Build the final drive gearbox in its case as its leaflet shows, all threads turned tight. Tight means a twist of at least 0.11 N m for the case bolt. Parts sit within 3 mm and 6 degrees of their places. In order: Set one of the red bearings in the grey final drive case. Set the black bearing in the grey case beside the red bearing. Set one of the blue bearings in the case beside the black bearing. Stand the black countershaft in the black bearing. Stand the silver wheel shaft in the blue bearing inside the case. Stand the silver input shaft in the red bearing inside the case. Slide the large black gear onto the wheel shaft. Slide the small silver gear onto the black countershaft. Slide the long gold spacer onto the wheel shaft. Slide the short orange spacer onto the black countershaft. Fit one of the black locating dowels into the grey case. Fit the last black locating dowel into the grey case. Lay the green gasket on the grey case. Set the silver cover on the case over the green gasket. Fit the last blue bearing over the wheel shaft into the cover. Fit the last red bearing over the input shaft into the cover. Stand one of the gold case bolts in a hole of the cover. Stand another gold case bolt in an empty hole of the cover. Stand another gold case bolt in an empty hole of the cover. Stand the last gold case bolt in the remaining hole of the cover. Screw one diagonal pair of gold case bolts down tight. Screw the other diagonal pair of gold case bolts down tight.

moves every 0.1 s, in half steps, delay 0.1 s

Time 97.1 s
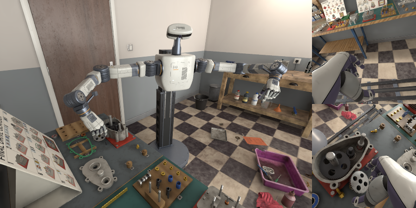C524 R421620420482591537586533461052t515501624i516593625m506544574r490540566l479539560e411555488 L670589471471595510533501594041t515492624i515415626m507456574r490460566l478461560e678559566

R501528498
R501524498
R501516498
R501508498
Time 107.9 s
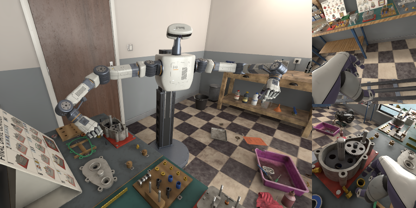C524 R417627425517593533589500455020t515523624i515571626m506543574r490540566l479539560e412557488 L670589471471595510533501594041t515492624i515415626m507456574r490460566l478461560e678559566

hold
hold
hold
Rt500505500i500493500
hold
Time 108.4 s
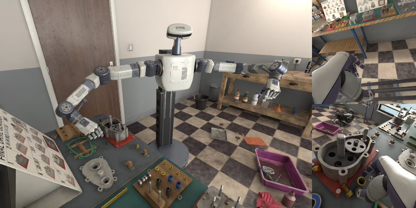C524 R417629425517593533589500455020t515523624i515571626m506543574r490540566l479539560e412558487 L670589471471595510533501594041t515492624i515415626m507456574r490460566l478461560e678559566

Rt500505500i500493499
Rt500504500i501493499
Rt500504500
Rt500501500i500498500
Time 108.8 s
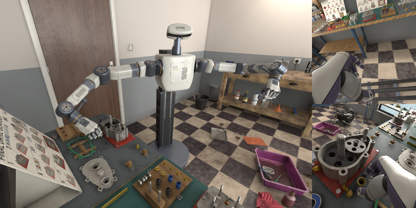C524 R417629425517593533589500455011t515528624i515564625m506543574r490540566l479539560e412558487 L670589471471595510533501594041t515492624i515415626m507456574r490460566l478461560e678559566

Rt500506498i500495498m500500498r500500498l500500499
Rt500507498i500494498m500500497r500500497l500500497
R500492500500504500500t500509498i501492498m500500497l501500497
R500476500500508500500m500500497r500500497
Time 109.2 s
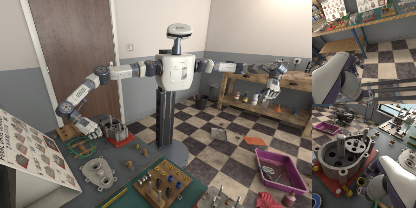C524 R417629425517593533589500455010t515528624i515563625m506544573r490540564l478539558e412558487 L670589471471595510533501594041t515492624i515415626m507456574r490460566l478461560e678559566

R499458502500520500500m500500497r500500497l501501498
R499444504500536500500t501507498m500500497l500500498
R501432506500552500500m500500497r500500497l500500498e468472589
R502422508500560500500m500500497l500500498e469476605
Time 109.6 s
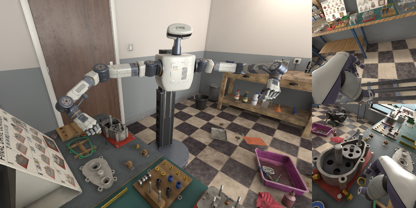C524 R417619425523593530579500439009t515529624i515563625m507544569r490540561l479540555e407552500 L670589471471595510533501594041t515492624i515415626m507456574r490460566l478461560e678560566

R507418512498564499500
R513418516498568499500m500500497r500501499l500501498
R522428527501568498500
R536440537501568498500
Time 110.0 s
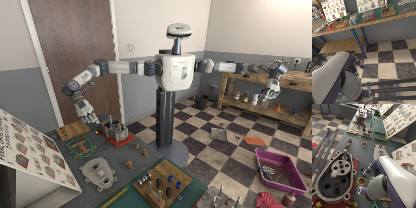C524 R419605427532593517548500412010t515529624i515562625m507544566r490540559l479540553e403549517 L669589471471595509533501594041t515492624i515415626m507456574r490460566l478461560e678559566

R547460544501564498500m500501499r499501499
R552482548500560500500
R548504543500550500500
R536518529499536497500
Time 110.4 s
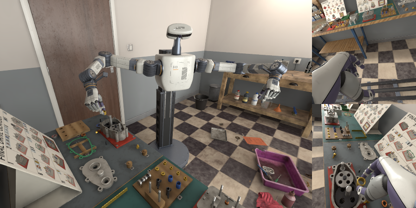C524 R427596435537593501503500400010t515529624i515562625m507545564r490541558l478541552e405536539 L669589471471595509533501594041t515492624i515415626m507456574r490460566l478461560e678559566

R519520515499522497500
R507514505
R502504501501502498500
R500500500
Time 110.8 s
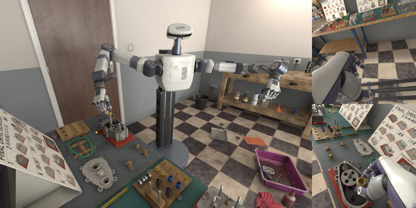C524 R432599439537593494485500401010t515529624i515562625m507545564r490541558l478541552e408526542 L670589471471595510533501594041t515492624i515415626m507456574r490460566l478461560e678559566

hold
R498502499
R497504501499502497500
R497508501498502496500
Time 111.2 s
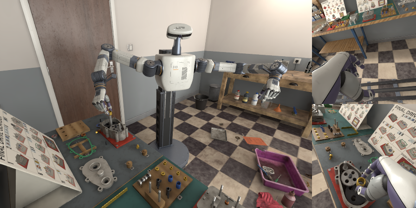C524 R432599439537593495485500401010t515529624i515562625m507545564r490541558l478541552e408527542 L670589471471595509533501594041t515492624i515415626m507456574r490460566l478461560e678559566

R497512501
R497518501
R500524500
R500532500
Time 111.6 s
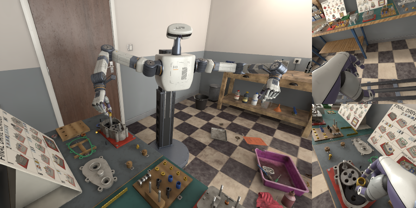C524 R431601439539592493484499401010t515529624i515562625m507545564r490541558l478541552e408528543 L670589471471595509533501594041t515492624i515415626m507456574r490460566l478461560e678559566

R500536500
R500538500
R500538500
R500536500
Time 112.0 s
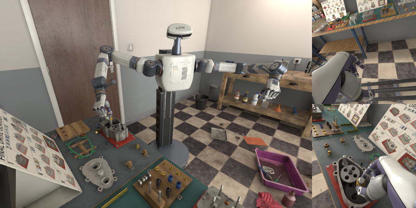C524 R432610439539592493484499401010t515528624i515562625m507545564r490541558l478541552e406530539 L670589471471595510533501594041t515492624i515415626m507456574r490460566l478461560e678559566

R500534500
R500528500
R500520500
R499512502
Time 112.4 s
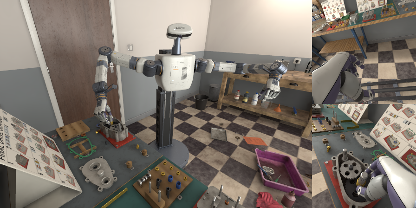C524 R432616439539592493484499401010t515528624i515562625m507545564r490541558l478541552e406532537 L670589471471595510533501594041t515492624i515415626m507456574r490460566l478461560e678559566

R500504500
hold
hold
Rt501506499i501494499r500501500
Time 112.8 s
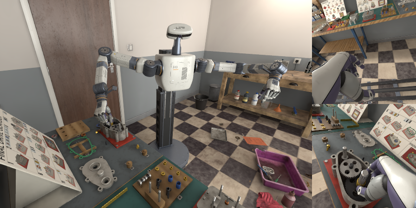C524 R432617439539592493484499401010t515528624i515562625m507545564r490541558l478541552e406532536 L670589471471595510533501594041t515492624i515415626m507456574r490460566l478461560e678559566

Rt500502500i500498500
Rt500499500i500501500r500499500
Rt500497500i500503500r500499500
Rt500497500
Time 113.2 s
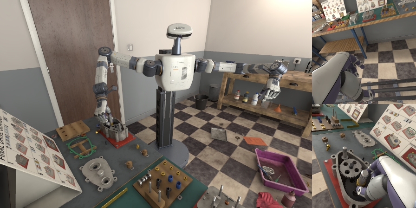C524 R432617439539592493484499401011t515528624i515563626m507545564r490542558l478541552e406532536 L670589471471595510533501594041t515492624i515415626m507456574r490460566l478461560e678559566

hold
Rt500501500i500503500m500500502r500500502l500499502
Rt500501500m500499507r500499504l500499504
Rm500500505l500499503
